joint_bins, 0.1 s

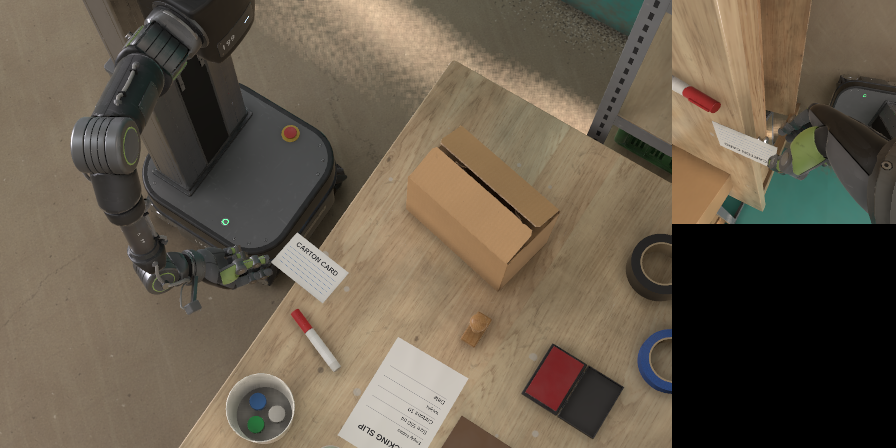R joints 152 51 -44 107 -131 54 -155, 376 -312 3, 61 79 -1, 0 -1 -100, 36, tips 16 24 113, 25 76 114, 7 76 114, -12 46 64, -26 44 58. Torso joints 783. Camera 901 -708 2008, -21 25 -94, 83 56 -4

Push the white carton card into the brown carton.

128 128 133 132 130 123 128 92 128 133 128 128 125 128 128 124 128 128 128 128 128 128 128 128
